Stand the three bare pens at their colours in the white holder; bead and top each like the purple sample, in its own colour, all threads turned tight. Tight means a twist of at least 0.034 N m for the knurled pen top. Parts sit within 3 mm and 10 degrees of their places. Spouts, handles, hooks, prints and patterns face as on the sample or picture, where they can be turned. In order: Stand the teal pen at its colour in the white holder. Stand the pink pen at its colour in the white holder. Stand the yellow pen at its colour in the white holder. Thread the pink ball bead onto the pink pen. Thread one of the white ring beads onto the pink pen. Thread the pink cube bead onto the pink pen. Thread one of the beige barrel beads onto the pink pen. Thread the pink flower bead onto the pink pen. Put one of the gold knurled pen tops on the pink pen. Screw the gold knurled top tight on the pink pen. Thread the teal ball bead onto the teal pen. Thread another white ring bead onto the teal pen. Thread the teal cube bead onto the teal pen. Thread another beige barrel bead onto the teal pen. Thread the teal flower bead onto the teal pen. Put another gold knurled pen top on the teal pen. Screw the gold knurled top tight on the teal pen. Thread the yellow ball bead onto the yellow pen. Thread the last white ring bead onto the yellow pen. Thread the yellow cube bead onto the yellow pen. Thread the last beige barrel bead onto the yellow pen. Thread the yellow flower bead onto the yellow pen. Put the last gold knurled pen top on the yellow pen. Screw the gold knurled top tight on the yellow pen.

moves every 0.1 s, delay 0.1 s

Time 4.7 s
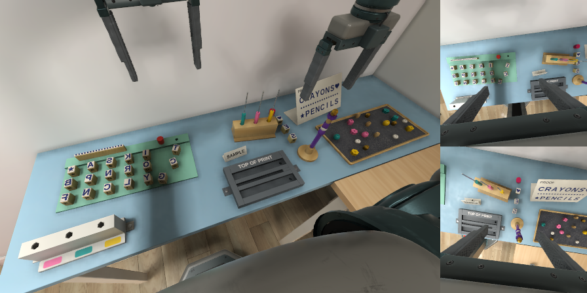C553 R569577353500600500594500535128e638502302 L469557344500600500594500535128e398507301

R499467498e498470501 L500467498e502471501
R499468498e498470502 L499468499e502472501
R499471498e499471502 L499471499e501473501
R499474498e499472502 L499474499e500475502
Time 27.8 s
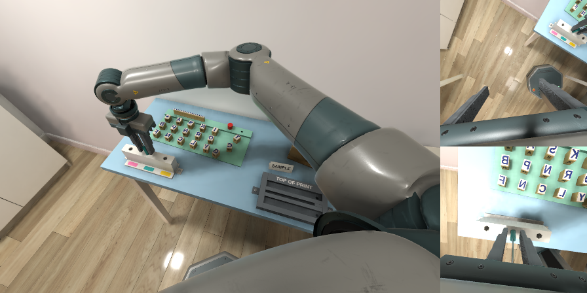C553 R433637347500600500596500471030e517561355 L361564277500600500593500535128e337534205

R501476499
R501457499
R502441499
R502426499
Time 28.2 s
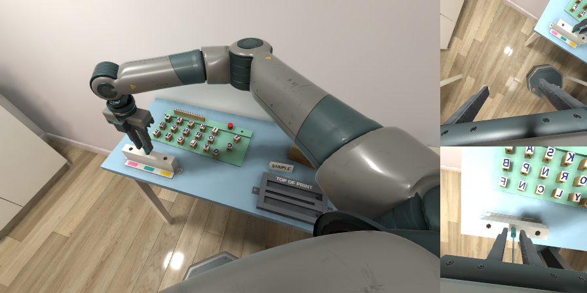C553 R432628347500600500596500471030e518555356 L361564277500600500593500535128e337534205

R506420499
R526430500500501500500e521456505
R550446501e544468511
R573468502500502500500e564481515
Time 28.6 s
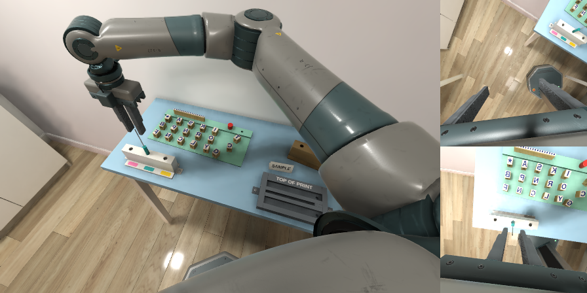C553 R436604347500600500596500471030e524541358 L361564277500600500593500535128e338534205

R585484502500502499500
R590495502499503499500
R590499502499503499500
R590500501499503499500
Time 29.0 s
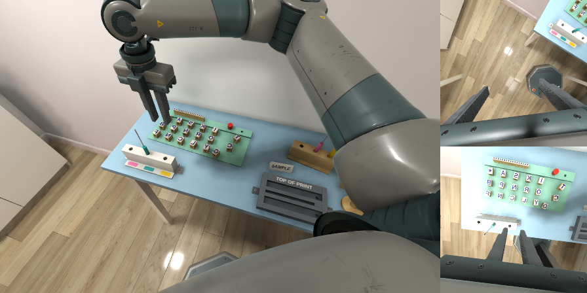C553 R462599348499600501595501469030e550539362 L361564277500600500594500535128e337534204

R591501501499503499500
R592501501499503499500e589503488
R592501501499503499500
R592500501500503499500
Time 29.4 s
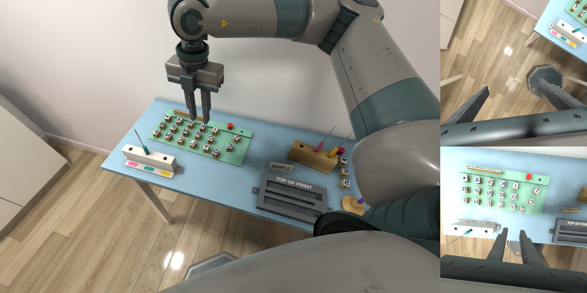C553 R491598349499600500594501465030e580540359 L360564277500600500593500535128e337535205

R592500501500503499500
R591500502500503499500
R591501502499503499500e587507454
R591501502499504499500
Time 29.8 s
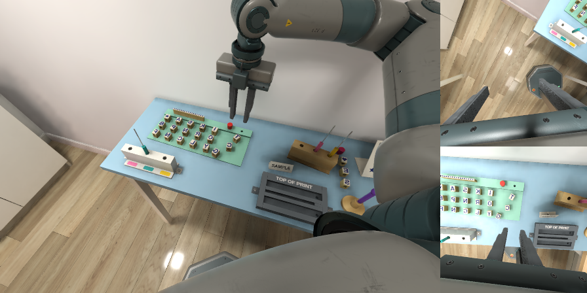C553 R520598350499600501593501462030e609542348 L360563277500600500593500535128e337534205

R591500501
R590500501500503499500
R590500501500503499500
R590500501500503499500
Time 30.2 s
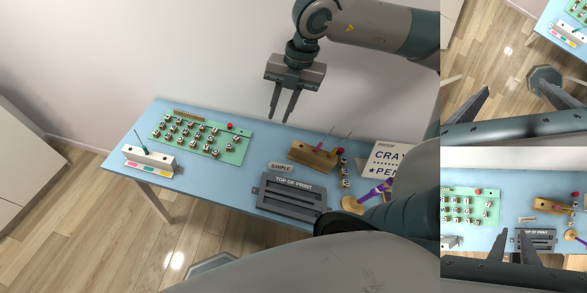C553 R550599351499600500591500459030e634546327 L360564277500600500594500535128e336535205

R589500501500504499500
R583501501
R573504501500503499500
R555508500
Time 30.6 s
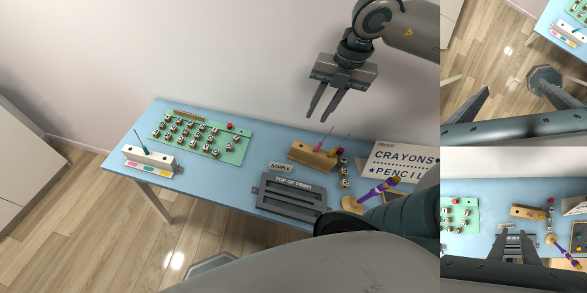C553 R578599352499600500590501456030e649548305 L360564277500600500593500535128e336534205

R536511500
R519509500
hold
hold
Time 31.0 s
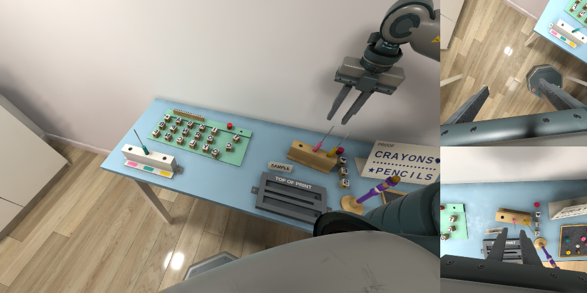C553 R590602353500600499589500455030e653549298 L360564277500600500593500535128e336534205

hold
hold
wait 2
R499499499
hold
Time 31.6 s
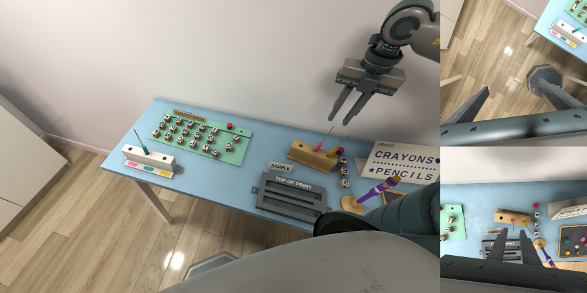C553 R590603353500600500589499455030e653549298 L360564277500600500593500535128e336534205

hold
hold
hold
R499507498
R499517499
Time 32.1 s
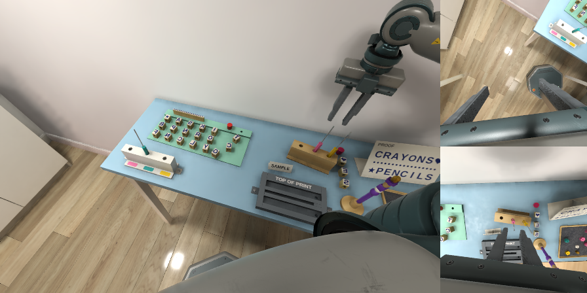C553 R590603353500600500589500455030e653549298 L360564277500600500593500535128e336534205

R499529499
R500537499
R500543498
R500545498
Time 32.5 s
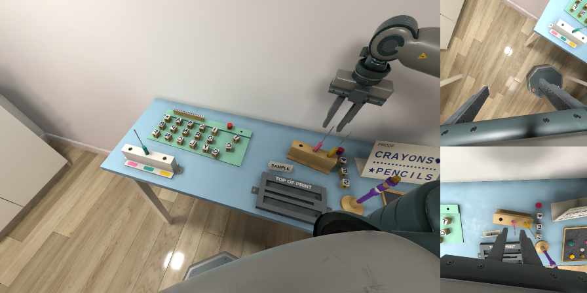C553 R589614353501600499589499455030e653550297 L360564277500600500593500535128e336534205

R500545498
R500544499501501501500
R500541499
R501536499
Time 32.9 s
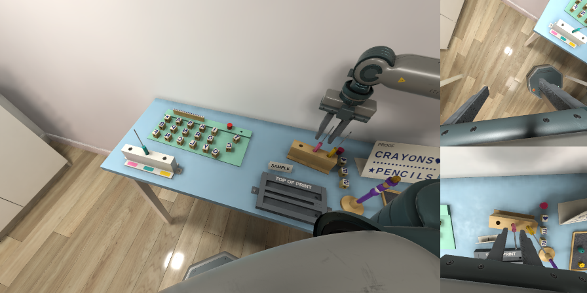C553 R589629353500600500589500454030e653551297 L360564277500600500593500535128e336534205

R500528499
R500520499
R500511499
hold
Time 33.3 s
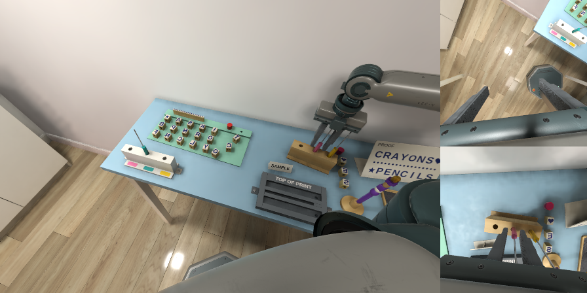C553 R589637353500600500589500454030e652552298 L360564277500600500593500535128e336534205

hold
hold
R500499499500500500478
hold
hold
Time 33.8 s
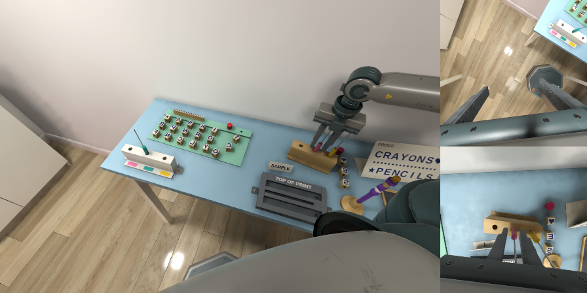C553 R589637353500600500589500454014e652552298 L360564277500600500593500535128e336534205

hold
hold
R501499499500500500496
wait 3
R500490499
R500480499
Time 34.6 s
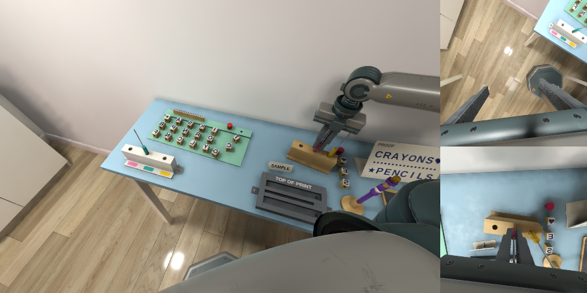C553 R589637353500600500589500454011e653552298 L360564277500600500593500535128e336534205

R500469499
R499460499
R496448499
R489439500
